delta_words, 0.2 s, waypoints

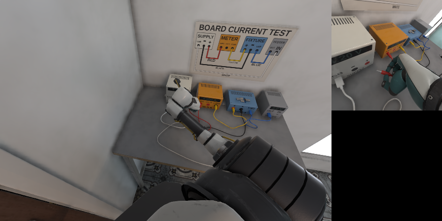R 129 622 565, -19 94 27, 93 9 36, 1, tips 18 35 106, 19 56 108, 7 45 63, -10 41 57, -22 41 52. Base. Head -40 49. Camera 685, 0 75 66, 100 0 0

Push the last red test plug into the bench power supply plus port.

R left 8 down 4 near 3 tipnear 2 cw 10 tipleft 3 close 1t500504499i501496498m500500499r500500500l500500501 B500500500
